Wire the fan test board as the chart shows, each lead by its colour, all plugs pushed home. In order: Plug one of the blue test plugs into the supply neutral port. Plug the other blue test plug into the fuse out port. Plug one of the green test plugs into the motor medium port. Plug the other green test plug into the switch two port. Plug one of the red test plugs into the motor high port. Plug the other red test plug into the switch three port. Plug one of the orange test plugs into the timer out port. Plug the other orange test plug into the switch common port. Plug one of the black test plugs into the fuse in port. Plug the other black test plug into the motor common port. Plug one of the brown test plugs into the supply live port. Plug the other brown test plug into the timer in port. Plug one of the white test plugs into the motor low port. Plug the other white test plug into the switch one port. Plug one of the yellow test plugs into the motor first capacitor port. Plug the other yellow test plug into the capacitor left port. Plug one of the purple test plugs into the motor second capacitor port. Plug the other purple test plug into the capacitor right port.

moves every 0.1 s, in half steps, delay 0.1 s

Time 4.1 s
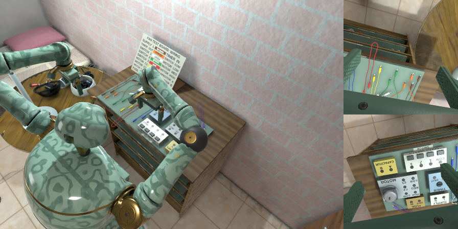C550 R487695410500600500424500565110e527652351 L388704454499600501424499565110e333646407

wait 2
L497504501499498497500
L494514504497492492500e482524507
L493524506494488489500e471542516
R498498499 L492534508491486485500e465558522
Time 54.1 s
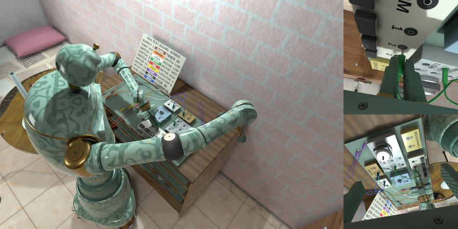C550 R559698395474592529426500432110e510658347 L496772448554571454565500576009e425711528

L500514500
R500500500 L500514500e505500498
L500512500
L500514500
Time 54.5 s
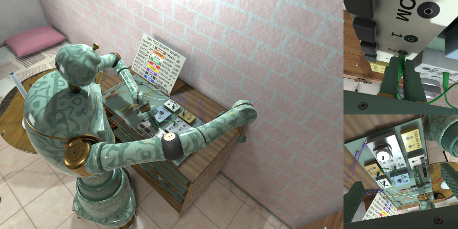C550 R559698395474592529426500432110e510658347 L496774448554570454565500576009e425712527

L500518500
L500520500
L500520500
L500524500
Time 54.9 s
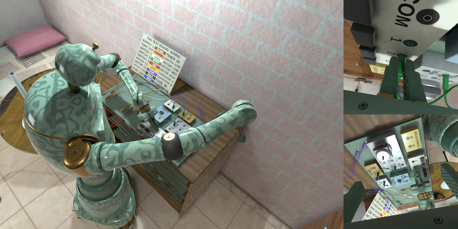C550 R559698395474592529426500432110e510658347 L496775448555570454565500576009e425713527

L502500501500500500500
L502500501503500503500
hold
hold
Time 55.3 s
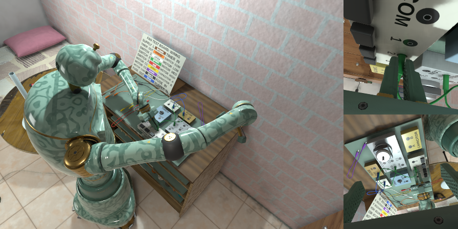C550 R559698395474592529426500432110e510658347 L496775448554570454565500576009e425713527

hold
hold
L500500500
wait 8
L500500500500500500510
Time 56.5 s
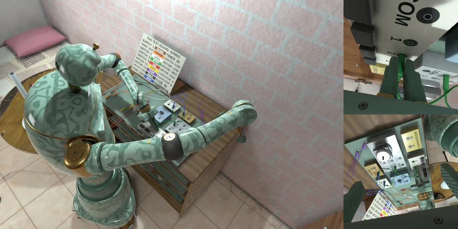C550 R559698395474592529426500432110e510658347 L496775448554570454565500576009e425713527

hold
hold
hold
L497494501
L493486506499500502500
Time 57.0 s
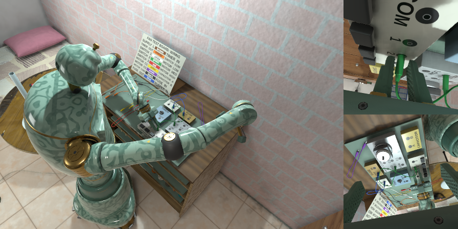C550 R559698395474592529426500432110e510658347 L496775448554570454565500576019e425713527

L486470512503502503500
L482450516504506506500
L481430520510514511500
L484416522519526517500
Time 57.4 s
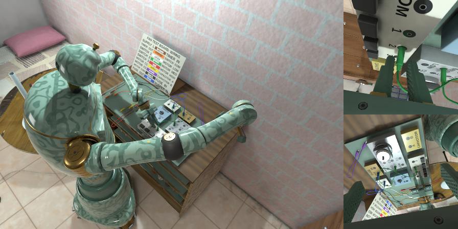C550 R559698395474592529426500432110e510658347 L494769451552572454566500575019e424707530

L484420528527536523500
L479436539534544528500
L472460551540550528500
L469480563544554525500
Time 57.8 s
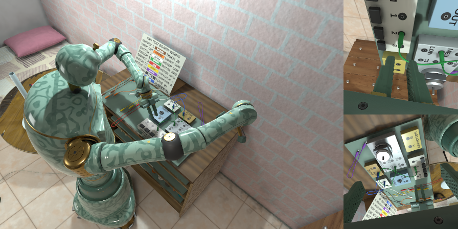C550 R559698395474592529426500432110e510658347 L490754457530586459581499558019e429690533

L469496572547554522500
L469500576551554518500
L473500578554554512500
L477500579553554508500
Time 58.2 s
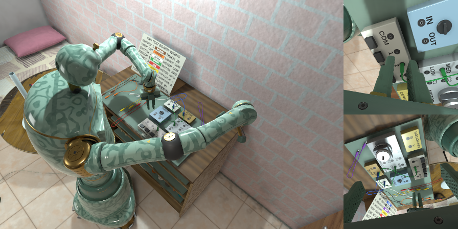C550 R559698395474592529426500432110e510658347 L484752471505598483597500524019e435681531

L480506581556554502500
L482518582556554496500
L484532582554552491500
L484544582551552487500
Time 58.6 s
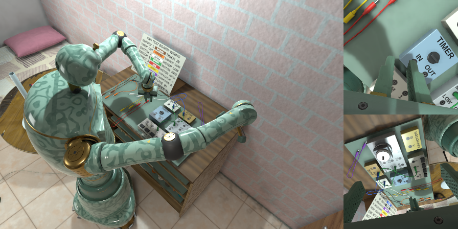C550 R559698395474592529426500432110e510658347 L480753487503598520599500486019e437678531

L485552576549552482500
L484558567544550480500
L480562552537544479500
L472566534531536479500e452564505
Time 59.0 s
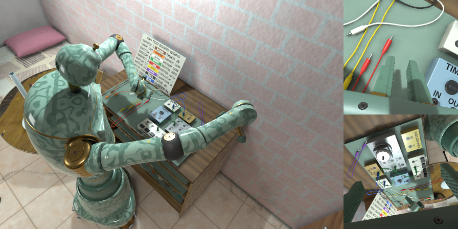C550 R559698395474592529426500432110e510658347 L477764503526585546587500451019e430686533

L471560516523528482500e456564501
L475546507516520487500e468548499
L484528502508512492500e481526498
hold
